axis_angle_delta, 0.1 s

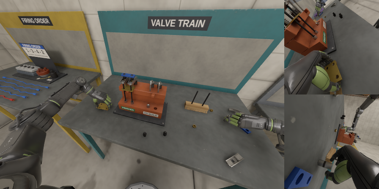R 565 -444 46, 82 28 -50, -33 94 0, 19, tips 15 23 124, 16 71 125, 6 44 74, -10 40 66, -21 38 59. L 515 390 19, 0 -1 -100, -14 99 -1, 68, tips 15 -6 124, 21 -89 125, 4 -90 126, -13 -88 122, -27 -86 109. Base. Camera 106 17 533, 75 15 -64, 20 -98 0

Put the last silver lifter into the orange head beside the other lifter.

right position: 0.0 0.0 0.0; gripper: 2.0; thumb: 0.0 0.0 0.0; index: 0.0 0.0 0.0; middle: 0.0 0.0 0.0; ring: 0.0 0.0 0.0; little: 0.0 0.1 0.0
left position: 0.0 0.0 0.0; gripper: 4.5; thumb: 0.0 -1.1 0.0; index: 0.0 0.7 0.0; middle: 0.0 0.4 0.0; ring: 0.0 0.2 0.0; little: 0.0 0.1 0.0
base: 0.0 0.0 0.0
